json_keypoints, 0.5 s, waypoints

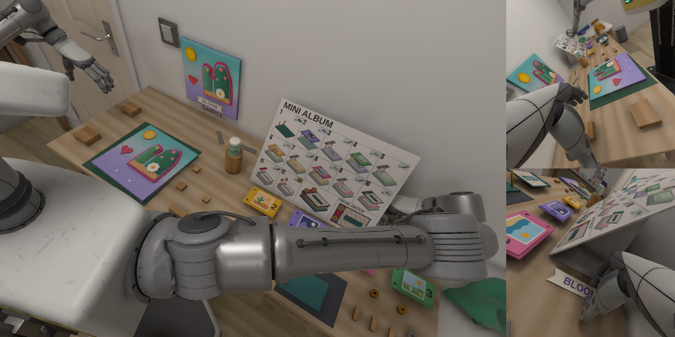R 456 -711 855, 0 0 -100, 47 88 0, 10, tips 17 33 122, 18 70 124, 7 48 70, -11 46 62. L 616 394 1006, 0 0 -100, 6 100 0, 104, tips 7 23 126, 25 -125 126, 6 -126 127, -11 -126 123. Base. Camera -44 -307 1562, 64 7 -76, 23 -97 10
{"right": {"points": [456.1, -710.8, 975.3, 449.1, -723.9, 855.2, 463.2, -697.2, 855.3], "thumb": [16.7, 32.6, 122.2], "index": [17.8, 70.1, 123.6], "middle": [7.1, 47.8, 69.6], "ring": [-10.9, 45.6, 61.8]}, "left": {"points": [616.0, 394.0, 1125.8, 619.7, 455.8, 1005.9, 612.2, 332.4, 1005.7], "thumb": [7.2, 23.2, 126.3], "index": [24.8, -125.2, 126.4], "middle": [6.5, -125.8, 127.3], "ring": [-11.2, -126.2, 123.0]}, "base": [0.0, 0.0, 0.000]}

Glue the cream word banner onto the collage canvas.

{"right": {"points": [452.5, -718.2, 991.5, 447.6, -726.9, 871.5, 456.9, -709.2, 871.5], "thumb": [16.7, 37.6, 120.8], "index": [18.1, 65.9, 122.0], "middle": [7.1, 47.9, 69.5], "ring": [-10.9, 45.7, 61.5]}, "left": {"points": [616.0, 394.0, 1125.9, 619.7, 455.7, 1005.9, 612.2, 332.2, 1005.9], "thumb": [7.0, 23.9, 125.9], "middle": [6.4, -126.2, 127.1]}, "base": [0.1, 0.0, 0.000]}
